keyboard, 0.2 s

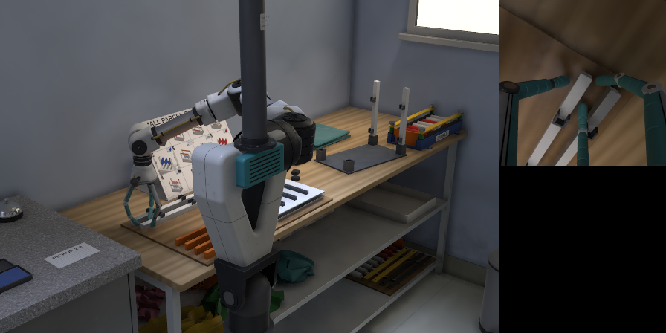R -341 915 1900, 0 100 0, -75 0 66, 45, tips 0 -29 200, 25 14 199, -25 14 199. Base. Camera 945, 0 36 93, 100 0 0

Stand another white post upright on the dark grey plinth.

> f4 w1
